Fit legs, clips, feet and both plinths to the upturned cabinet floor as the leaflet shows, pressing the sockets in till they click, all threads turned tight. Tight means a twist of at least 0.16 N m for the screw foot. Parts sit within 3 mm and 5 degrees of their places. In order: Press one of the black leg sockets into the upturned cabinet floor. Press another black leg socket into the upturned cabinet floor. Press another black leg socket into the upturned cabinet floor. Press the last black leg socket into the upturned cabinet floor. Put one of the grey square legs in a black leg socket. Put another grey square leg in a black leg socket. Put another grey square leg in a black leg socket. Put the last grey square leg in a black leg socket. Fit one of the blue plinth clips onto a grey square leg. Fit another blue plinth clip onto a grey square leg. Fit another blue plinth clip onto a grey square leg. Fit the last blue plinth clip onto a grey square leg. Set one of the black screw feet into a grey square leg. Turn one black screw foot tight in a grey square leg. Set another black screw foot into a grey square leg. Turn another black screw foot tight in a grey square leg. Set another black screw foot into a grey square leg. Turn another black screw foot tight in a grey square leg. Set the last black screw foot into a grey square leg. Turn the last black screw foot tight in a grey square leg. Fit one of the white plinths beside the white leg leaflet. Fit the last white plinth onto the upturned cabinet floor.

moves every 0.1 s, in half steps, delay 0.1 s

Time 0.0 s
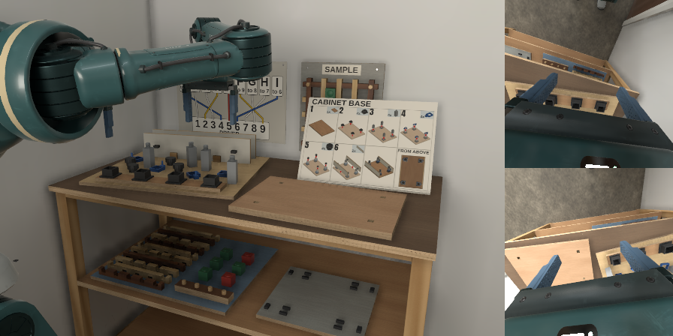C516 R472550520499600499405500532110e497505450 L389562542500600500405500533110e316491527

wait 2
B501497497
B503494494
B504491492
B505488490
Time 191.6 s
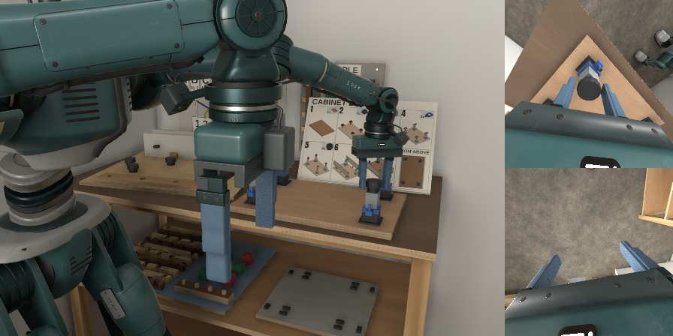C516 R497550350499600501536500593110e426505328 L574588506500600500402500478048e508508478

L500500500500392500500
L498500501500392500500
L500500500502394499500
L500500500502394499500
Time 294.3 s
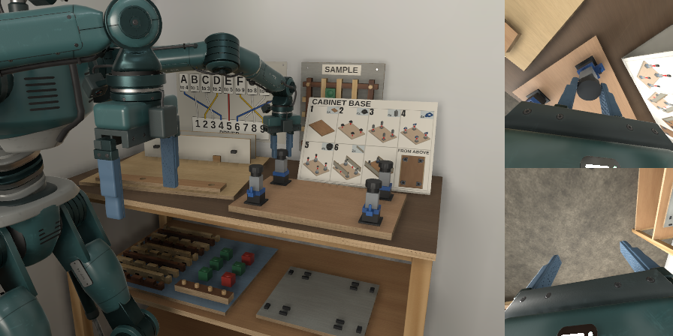C516 R464551385499600501536500593110e393506363 L522589583500600500597500526039e480507526

L500500500500614500500
L500500500500614500500
L498500501500612500500e498478511
L498500501500610500500
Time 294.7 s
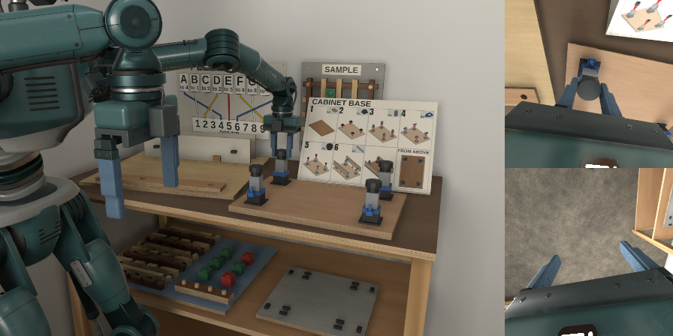C516 R464550385499600501536500593110e393506363 L522589583500600500584500445039e480505527

L500500503500598500500
L500500503500584500500
L501500502503578500500
L501500502503576500500
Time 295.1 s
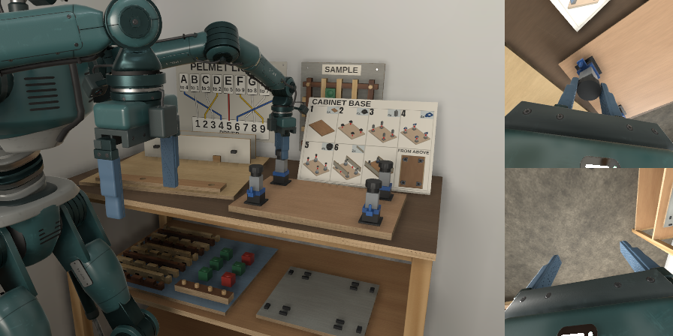C516 R464550385499600501536500593110e393506363 L522589583500600499527499404039e480501530

L500500503502574499500
L500500503500574500500
L500500503500576500500
L501500502502576499500
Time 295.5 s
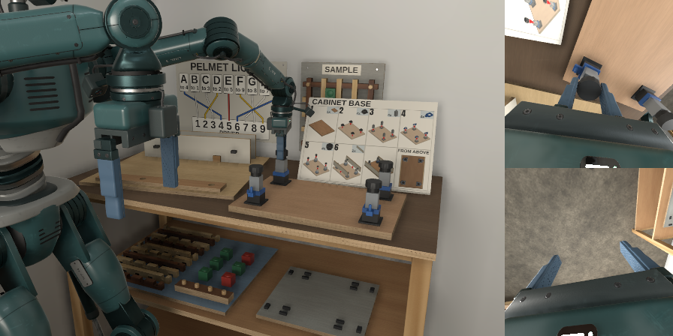C516 R464551385499600501536500593110e393506363 L522589583500600499472499404039e480499532

L501500502502576499500
L501500502503572500500
L501500502503556500500
L500500500500480500500
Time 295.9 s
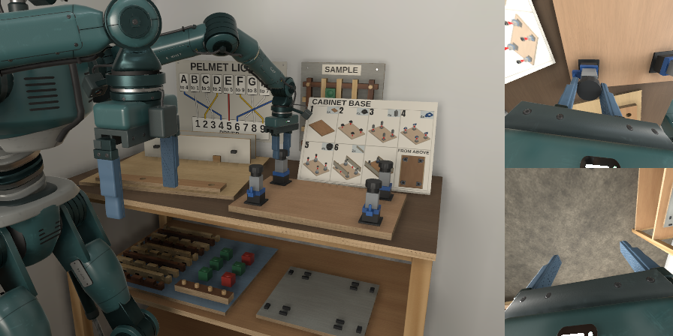C516 R464550385499600501536500593110e393506363 L521589583500600500426500432039e479496534

hold
hold
hold
hold
L502500499499500498513
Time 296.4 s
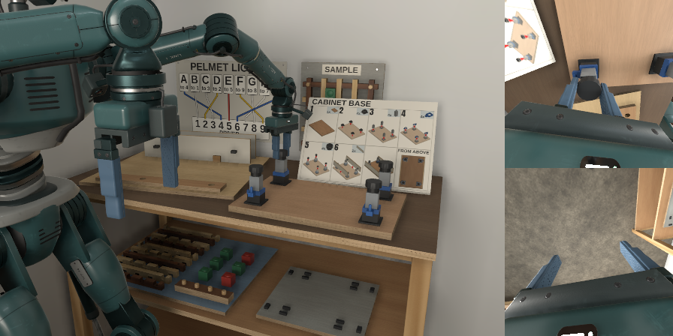C516 R464550385499600501536500593110e393506363 L521589583500600500432500426039e479497533

hold
L500498500
hold
hold
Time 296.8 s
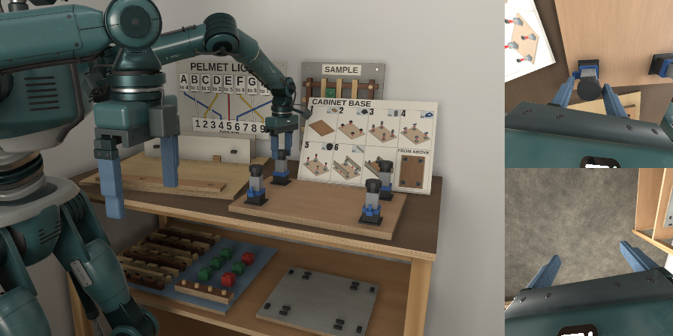C516 R464550385499600501536500593110e393506363 L522589583500600499432500426052e479496534

hold
L500474500
L498448504500498500504
L486428518500492500500
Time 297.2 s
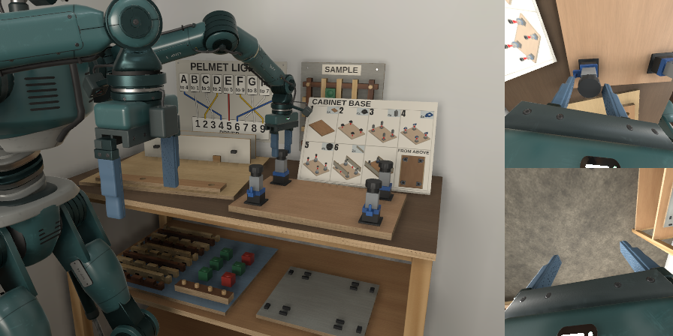C516 R464550385499600500536500593110e393506363 L522585583500600499432500426052e479495533

L473428537501480502500
L464450552500460500500
L458478558500442500500
L460496557500434500500
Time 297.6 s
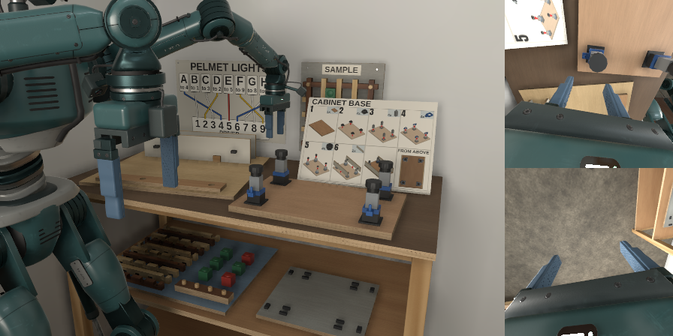C516 R464550385499600501536500593110e393506363 L515573591501600500450500414056e476487534

L462500556500432500500
L460502554500432500500
L460504554501432502500
L462504556501432502500
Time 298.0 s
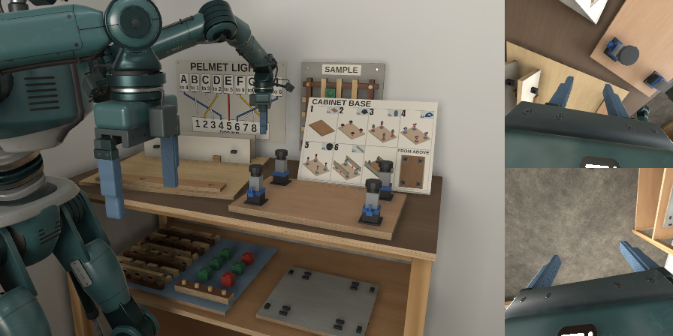C516 R464550385499600501536500593110e393506363 L507573603501600500498500400056e477488540

L462504556500432500500
L460504554500432500500
L460504554500432500500
L462504556500432500500
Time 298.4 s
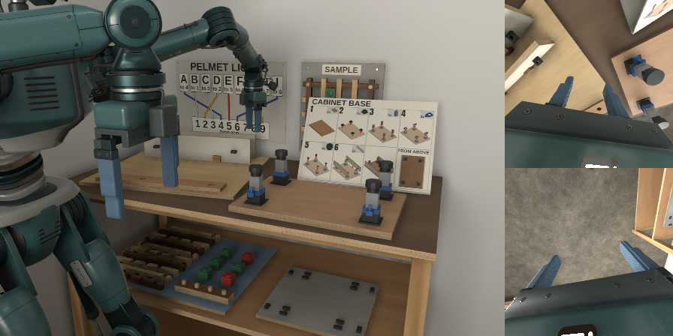C516 R464550385499600501536500593110e393506363 L499573615500600500547500412056e478492547

L462504556501434502500
L460504554501432502500
L460504554502432499500
L462504556502432499500
